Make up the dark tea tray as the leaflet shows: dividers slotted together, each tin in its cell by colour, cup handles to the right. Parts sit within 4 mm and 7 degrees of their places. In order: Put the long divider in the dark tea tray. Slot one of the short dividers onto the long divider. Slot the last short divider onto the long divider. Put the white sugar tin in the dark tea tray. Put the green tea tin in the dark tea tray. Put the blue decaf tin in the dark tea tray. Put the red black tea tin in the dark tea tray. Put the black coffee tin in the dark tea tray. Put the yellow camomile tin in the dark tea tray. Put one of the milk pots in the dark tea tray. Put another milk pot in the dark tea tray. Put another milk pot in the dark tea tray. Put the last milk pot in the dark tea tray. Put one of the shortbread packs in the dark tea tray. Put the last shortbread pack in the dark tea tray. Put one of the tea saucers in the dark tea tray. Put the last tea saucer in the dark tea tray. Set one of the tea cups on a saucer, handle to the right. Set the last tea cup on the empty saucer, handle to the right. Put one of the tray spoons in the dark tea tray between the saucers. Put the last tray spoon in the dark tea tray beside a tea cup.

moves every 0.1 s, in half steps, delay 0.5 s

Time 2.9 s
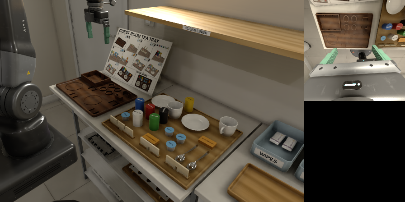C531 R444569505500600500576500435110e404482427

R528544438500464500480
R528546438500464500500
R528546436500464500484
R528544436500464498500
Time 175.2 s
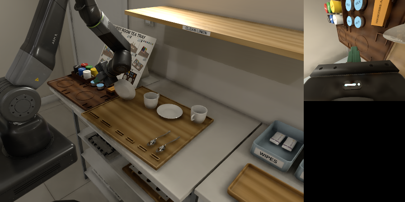C531 R435619502436563545551578464000e438499450

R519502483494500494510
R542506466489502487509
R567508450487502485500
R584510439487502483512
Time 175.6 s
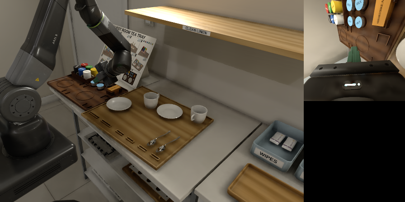C531 R436619502436562545551578464000e439499450

R592510433487502483500
R590508431487502483508
R592508431487502483500
R592508431487502483513
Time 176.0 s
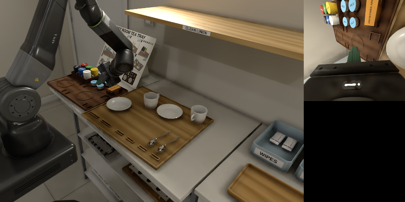C531 R442620498440568542555573459000e439498448

R592508431485502483500
R592508433485502483503
R592508433487502483500
R592508431487502483500
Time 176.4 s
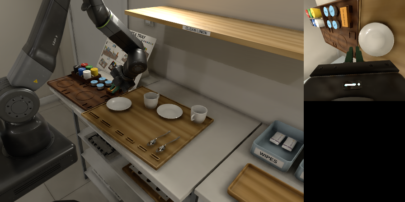C531 R462622483449578536562562452015e444497442

R592508431487504481500
R592508431485504481500
R592506431485502483500
R592506433487502483500
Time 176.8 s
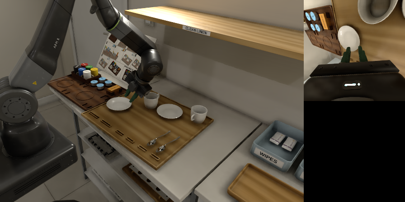C531 R483624469460587528568549445024e450499436

R592506433487502481500
R592506433487502481500
R594506433487504481500
R592508431487504483500
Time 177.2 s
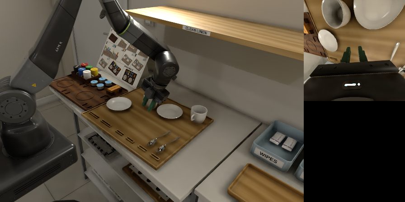C531 R503626454471594520572535439024e457501431

R592510431487502481500
R586514437487502481500
R561526457489502483500
R531536478493502488500
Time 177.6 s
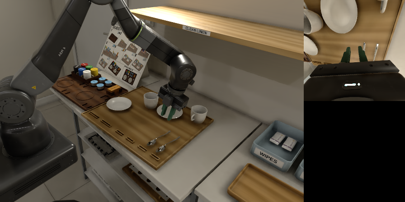C531 R524627439484598512574520436024e464505427

R508526492
R500508498
hold
hold
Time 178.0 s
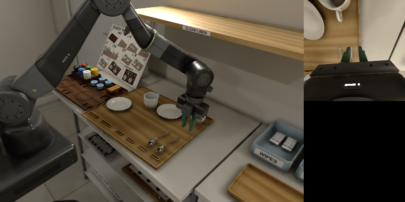C531 R543630425496600503574505433024e472512422

hold
hold
R496498502
hold
hold
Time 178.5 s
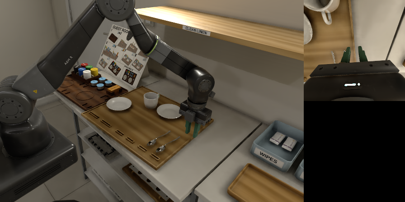C531 R545635423500600500574500432024e476515422

hold
R496514502498500500500
R496528502
R496530502
R498522500
R498512500
R498502500
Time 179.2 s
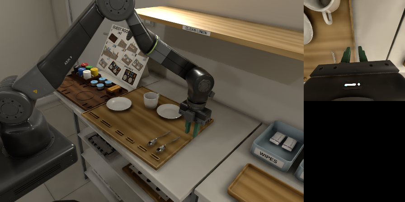C531 R545635423500600500574500432024e475515423

hold
R498498500500500498476
R498498500
hold
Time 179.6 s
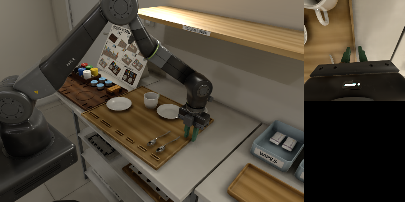C531 R545640424500600500574500432024e478518424

hold
hold
hold
hold
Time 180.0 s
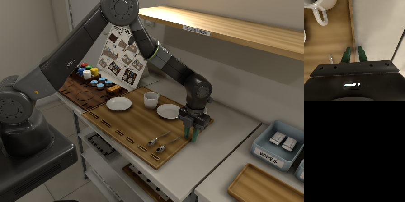C531 R545642424500600500574500432024e478518424

hold
R502498496
R511498489
R521498479
R528498474500502500500
R530498472
R534498470
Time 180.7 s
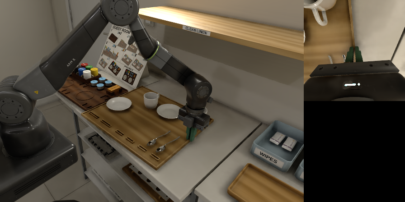C531 R545642424501600499574499432006e478518424

R536498468498504498500
R536498468
R534498468500504498500
R536498468
